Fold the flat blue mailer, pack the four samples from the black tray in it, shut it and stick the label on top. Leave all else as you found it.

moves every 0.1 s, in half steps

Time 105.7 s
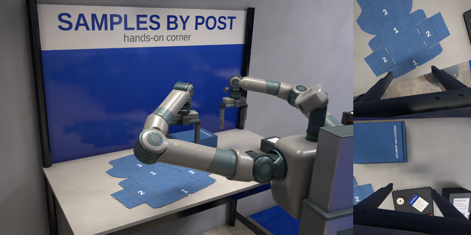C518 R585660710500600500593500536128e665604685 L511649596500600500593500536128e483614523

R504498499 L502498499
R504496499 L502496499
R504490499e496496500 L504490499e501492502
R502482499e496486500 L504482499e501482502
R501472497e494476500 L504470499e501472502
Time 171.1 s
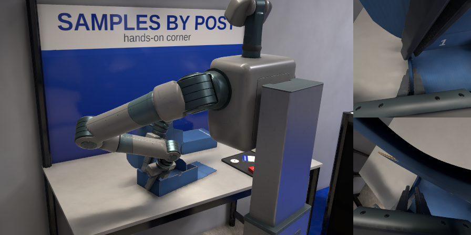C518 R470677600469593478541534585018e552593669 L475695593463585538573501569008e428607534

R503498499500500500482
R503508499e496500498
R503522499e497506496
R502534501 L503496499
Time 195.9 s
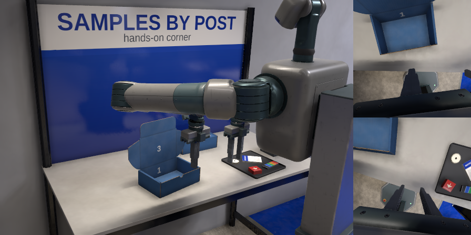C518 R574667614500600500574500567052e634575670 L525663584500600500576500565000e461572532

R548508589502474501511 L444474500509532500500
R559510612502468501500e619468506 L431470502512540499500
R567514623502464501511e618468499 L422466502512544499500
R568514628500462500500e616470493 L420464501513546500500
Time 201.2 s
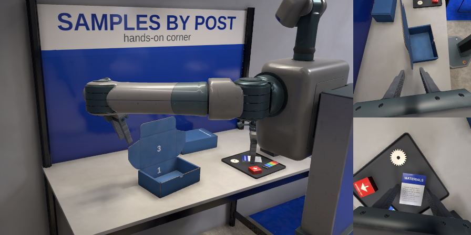C518 R611697682500600500515500599086e674574667 L450639596527593526568501426050e450564495

hold
R501498498500500500497
hold
R499498497500500500497
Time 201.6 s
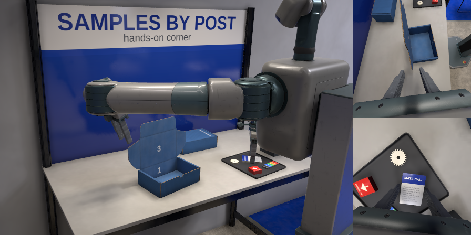C518 R611697682500600500515500599080e674574667 L450639596527593526568501426050e450564495

hold
R501498498500500500497
R501498498
R501498498502500501497
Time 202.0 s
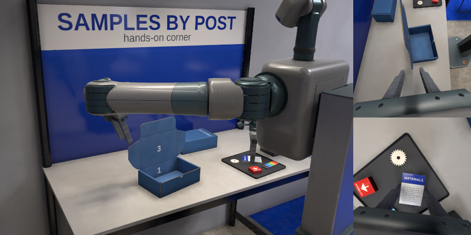C518 R611697682500600500515500599074e674574667 L450639596527593526568501426050e450564495

hold
hold
R501498498500500500497
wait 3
R501486498
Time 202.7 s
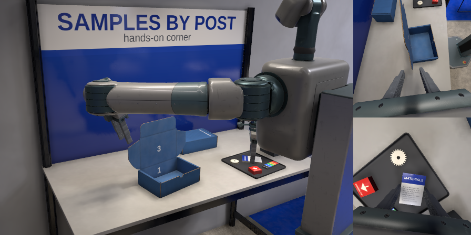C518 R611697682500600500515500599074e674574667 L450639596527593526568501426050e450564495

R499470497
R489450492500504500500
R473436482500508500500
R448434466500514500500
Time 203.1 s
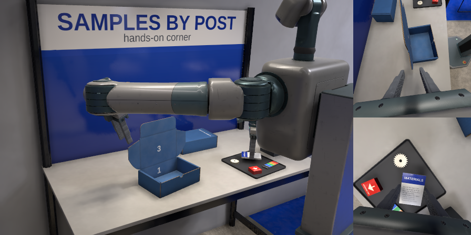C518 R609689681500600500517500599074e676571667 L450639596527593526568501426050e450564495

R420440449500520500500e451480515
R396450436500526500500
R383458430500532500500
R379462425498534499500
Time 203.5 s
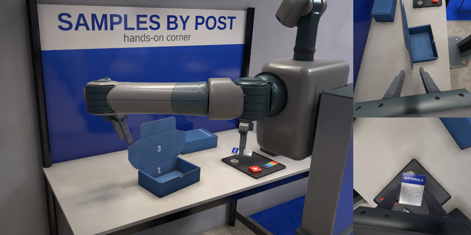C518 R592681671500600500532500595074e667569669 L450639596527593526568501426050e450564495

R378462423498534499500e388500516
R376462422500532500500e381496512
R376462422500532500500e381494508
R375462423499532502500e376500500
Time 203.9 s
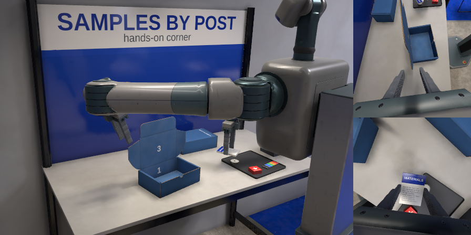C518 R572676659500600500549499587074e648569672 L450639596527593526568501426050e450564495

R376464426499532502500e378502495
R373470432499532502500e369504488
R371474437499532502500
R367482439499532502500
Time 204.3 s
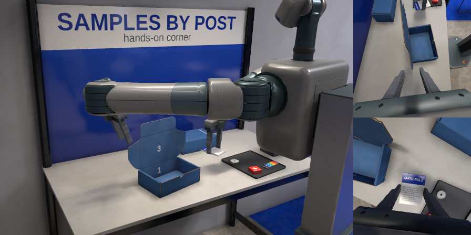C518 R550671648500600500564500576074e628569670 L450639596527593526568501426050e450564494

R368486438499528502500
R373494432500522500500e368518458
R378496423500514500500e366512450
R383500414
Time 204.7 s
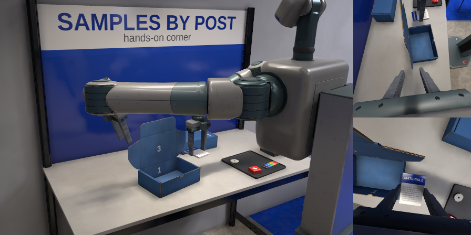C518 R529670637501600500573500568074e606571664 L450639596527593527568501426050e450564494

R385502408
R387502405
R389504406e384522424
R393508408e388524417
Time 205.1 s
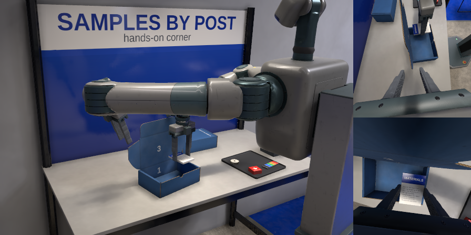C518 R510671622501600500574499568074e586574653 L450639595527593527568501426050e450564494

R398516410e394524413
R414540423
R432564440
R457588462
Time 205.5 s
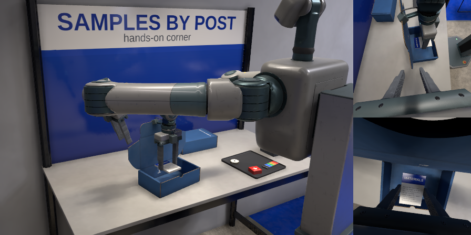C518 R495678610501600500574499568074e571579640 L450639595527592527568501426050e450564494

R478602477
R493598492
R501582498
R502554501
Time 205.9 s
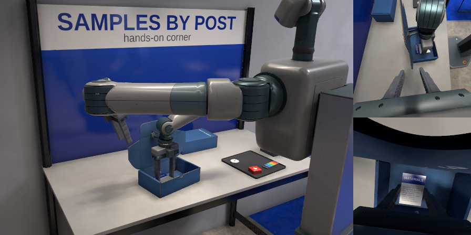C518 R493694608501600500574500568074e567591632 L450639596527593527568501426050e450564495

R503532499501500503512
R503514499
hold
R504500500500502500500
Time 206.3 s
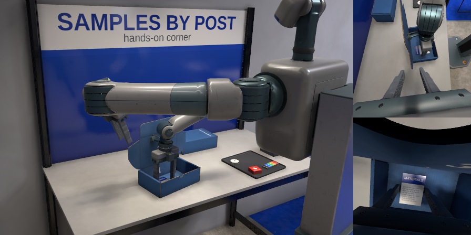C518 R493697608500600500574500568086e568594631 L450639595527592527568501426050e450564494

Re493498492
hold
hold
hold
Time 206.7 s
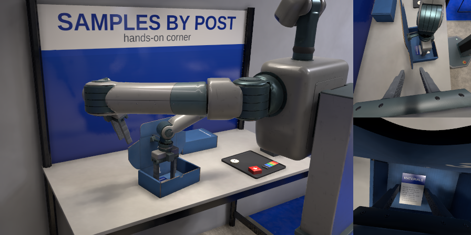C518 R493697608500600500574500567086e567593630 L450639595527593527568501426050e450564494

hold
hold
hold
R505498503
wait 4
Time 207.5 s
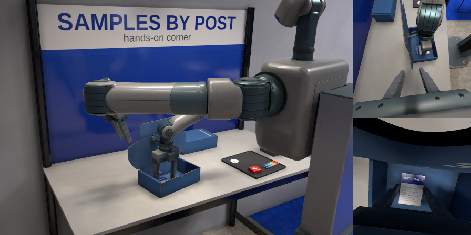C518 R493697608500600500574500567086e567593631 L450639595527593527568501426050e450564495

R504480500
R504460500
R504426500
R510402503
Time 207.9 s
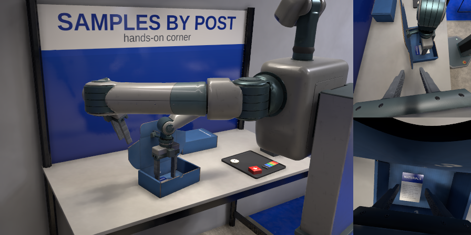C518 R494690608500600500574500567086e568590633 L450639595527592527568501426050e450564495

R525390513500502500500e517430545
R544394528500504500500e535428559
R570416548498508499500e556440570
R589442567498510499500e576454578
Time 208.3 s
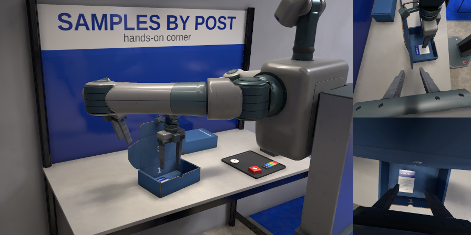C518 R501674613500600500576500565086e573578643 L450639595527592527568501426050e450564495

R604468581498512499500
R611484590500512500500
R615490592501512498500
R614492593501512498504e607484563
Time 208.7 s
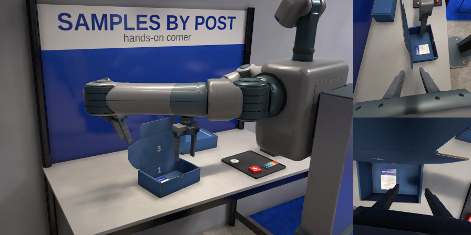C518 R518671628499600500580500560088e590574656 L450639596527593527568501426050e450564494

R613494591499512497500e608482557
R614494589498512499511
R619498574498512499500
R626500557500512500500
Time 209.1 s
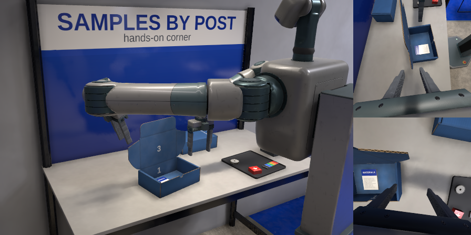C518 R537671642500600500584500554101e610571666 L450639595527592527568501426050e450565494

R634504534501512498500
R641506515501512498500e619492526
R644508505501512498500
R646508502500512500500
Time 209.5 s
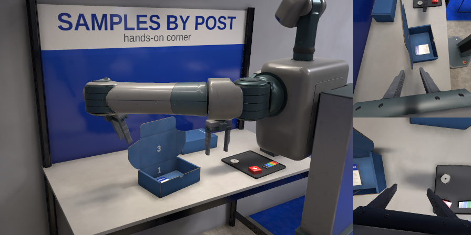C518 R560672645500600501588500548101e631570671 L450639596527592527568501426050e450564494

R647510500498512499500
R647510500498512499500
R647510500498512499500e633498493
R645508499501510498500
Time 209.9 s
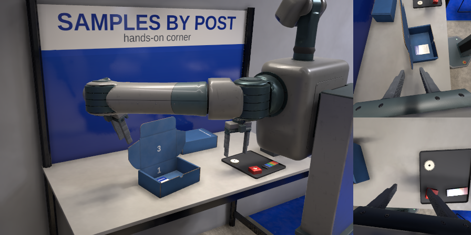C518 R581673645499600500590501543101e654570671 L450639596527593527568501426050e450564494

R640508499501510498500
R632508499501510498500
R608506500500510500500
R579504501
